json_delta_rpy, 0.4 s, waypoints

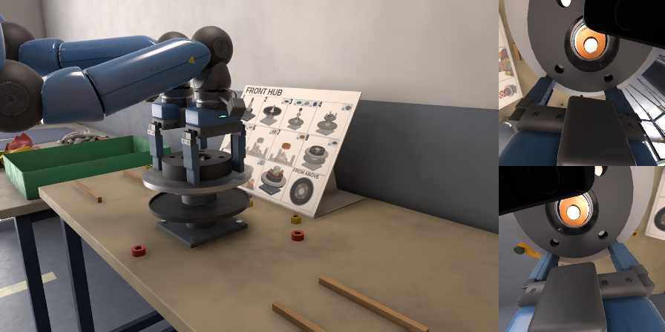R 529 -263 138, 1 2 -100, 100 1 1, 94. L 527 -132 137, -1 3 -100, -100 -1 0, 94. Base. Camera 118 -850 341, 62 74 -26, 76 -65 -2

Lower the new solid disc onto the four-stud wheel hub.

{"right": {"position": {"x": -1.0, "y": 13.6, "z": 1.3}, "rotation": {"roll": 2.6, "pitch": 0.1, "yaw": 0.3}}, "left": {"position": {"x": -1.0, "y": -15.0, "z": 2.1}, "rotation": {"roll": -1.4, "pitch": -0.5, "yaw": -0.2}}, "base": {"forward": -0.5, "left": 0.5, "turn_left": 0.0}}
